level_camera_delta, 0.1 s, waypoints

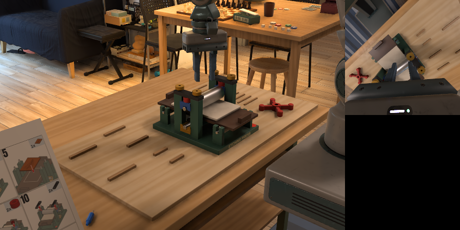R 81 411 1127, 1 100 -7, -97 -1 -24, 31. Base. Camera 615, -1 42 91, 100 2 0

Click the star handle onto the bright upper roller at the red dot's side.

R562503562479505498500 B500500500
